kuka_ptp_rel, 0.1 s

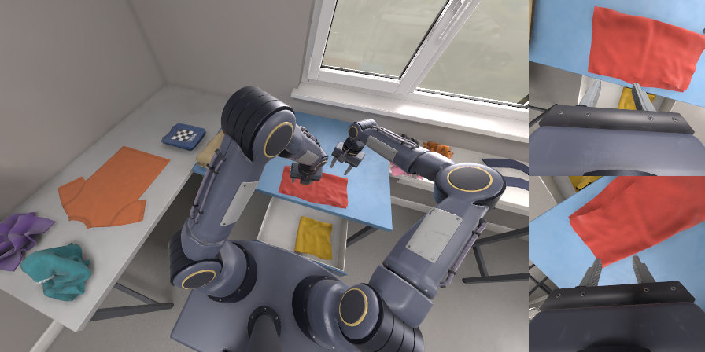R joints 14 62 41 69 -59 74 -125, 594 -150 913, -1 1 -100, 34 94 0, 56. L joints -45 51 -21 99 -17 34 53, 472 -1 919, 21 4 -98, 18 -98 -1, 57. Torso joints 553. Base. Camera 41 21 1555, 53 18 -83, 32 -95 0

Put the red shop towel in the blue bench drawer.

R: PTP_REL {A1 -0.73, A2 1.13, A3 -0.08, A4 -0.90, A5 -0.39, A6 -0.03, A7 -1.37}
L: PTP_REL {A1 0.50, A2 1.09, A3 0.80, A4 -1.14, A5 0.32, A6 0.32, A7 -0.42}
L: GRIP(57.1)
